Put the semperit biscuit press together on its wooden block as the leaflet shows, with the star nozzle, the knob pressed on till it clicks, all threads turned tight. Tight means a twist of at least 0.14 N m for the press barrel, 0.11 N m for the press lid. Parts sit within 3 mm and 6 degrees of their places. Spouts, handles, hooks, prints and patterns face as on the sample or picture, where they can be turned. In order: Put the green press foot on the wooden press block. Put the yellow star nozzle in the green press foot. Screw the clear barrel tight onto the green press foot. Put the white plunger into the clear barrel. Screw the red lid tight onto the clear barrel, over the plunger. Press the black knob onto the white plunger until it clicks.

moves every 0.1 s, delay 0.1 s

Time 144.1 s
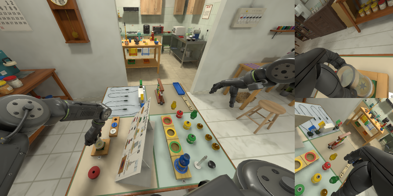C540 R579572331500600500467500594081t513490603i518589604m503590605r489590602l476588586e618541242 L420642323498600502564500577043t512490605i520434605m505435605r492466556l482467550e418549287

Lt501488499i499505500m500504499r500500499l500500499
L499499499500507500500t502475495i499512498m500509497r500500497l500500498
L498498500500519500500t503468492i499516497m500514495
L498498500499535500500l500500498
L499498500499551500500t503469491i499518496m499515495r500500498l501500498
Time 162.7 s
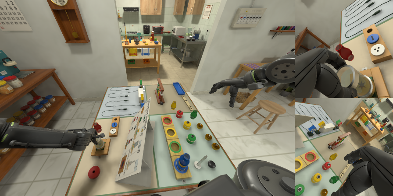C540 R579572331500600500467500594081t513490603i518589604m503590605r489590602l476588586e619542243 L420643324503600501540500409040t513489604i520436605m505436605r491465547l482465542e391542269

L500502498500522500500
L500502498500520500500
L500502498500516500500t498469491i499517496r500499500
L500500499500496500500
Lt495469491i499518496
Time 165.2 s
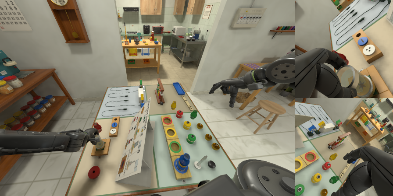C540 R579572331500600500467500594081t513490603i520589604m505590605r492534561l482531561e619542243 L420643324502600501523500403040t513488604i520435605m505436605r492464547l482464542e387544265

Rr500500498l500502495
Rr500500499l500501497 Lt497481496i499510498m500509497
Lt499497500i500502500m500502500
Lt500501500i500499500m500499500
Lt500501500i500498500m500498500
Lt499501500i500498500m500498500
Lt499502500i500498500m500498500
Lt499506500i500494500m500493500r500501502l500501502
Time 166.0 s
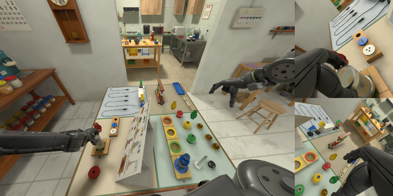C540 R579572331500600500467500594081t513489603i520589604m505590605r492534556l482533550e619542243 L420643324502600501522500403046t513492605i520433605m505433605r492464547l482464542e387544265

Lt500505500i500493500m500493500r500501503l500501503
Lt500503500i500496500r500502506l501502505
Lt501500500l500501502
R499502497500499500500t500504501i500493501m500496500 L499496499t500499500r500500503l501502503
R498508493500496500500t500510501i500487501m500490500 L499486499r500500502l500501502e496494493
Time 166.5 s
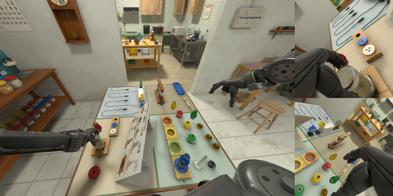C540 R579572331500600500467500594081t513490603i520587605m505589605r492534556l482533550e619542243 L420643324502600501522500402056t513496605i520427605m505426605r492466553l482467547e387544265

R497517486500491500500t500511501i500486501m500488500 L496475495500499500500r500500502e488491482
R495529478500486500500t500513500i500489500m500488500 L487465486500498500500l500500502e476492464
R495540470500481500500t500512500i500489500m500488500 L474460475500496500500r500500501e466496445
R494547465500478500500t500512500i500489500m500488500 L463461463500494500500e461504428
R494552462500476500500t500513500i500489500m500488500 L455464456500492500500e462513416
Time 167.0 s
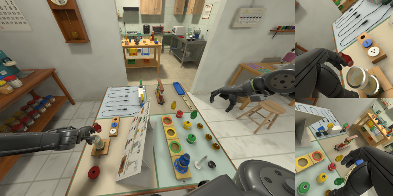C540 R578582324500600499452501588050t513507605i520569606m505572605r492534556l482533550e618544234 L415632319502600501525500403056t513495605i520427605m505426605r492466555l482468550e377542249

R494554462500476500500t500510500i500495500m500493500 L452468453500491500500e468520410
R494556463500475500500t500503500i500496500m500495500 L451469452500490500500e477528407
R493557464500475500500t500503500m500496500 L452470451499490500500e487532408
R492556466500475500500t500505499i500495499m500496499r500500499 L452469450499489501500e496533412
R492553467501475500500t500501500i500499500m500499500r499500500 L452468449499488501500
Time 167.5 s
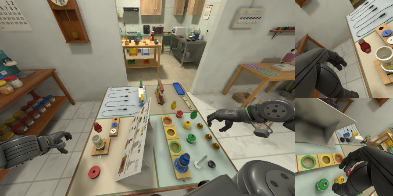C540 R575607309500600500423500564028t513519604i520559605m505560605r492534555l482533550e617550227 L395617300502600501538501408056t513495605i520427605m505426605r492466555l482467550e367552214

R492548469500476500500t500501500i500501500r499500500 L452467449499487502500
R493543472500476500500t500499500r500500501 L452468449499487501500
R494537475500476500500r501500500 L452469449498487501500
R496531479500476500500 L451470450498487501500
R497524483500477499500 L451470451499487501500
